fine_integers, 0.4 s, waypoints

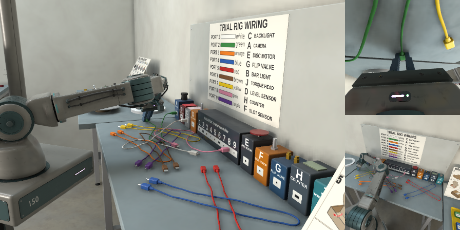R 157 681 865, -42 29 -86, -57 -82 0, 15. Base. Camera 768 -618 1237, -33 91 -24, 94 34 0
15718,68065,86543,-27573,8593,7567,1491,0,0,0

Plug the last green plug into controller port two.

15630,67832,89033,-27522,8714,7556,0,-4,1,2
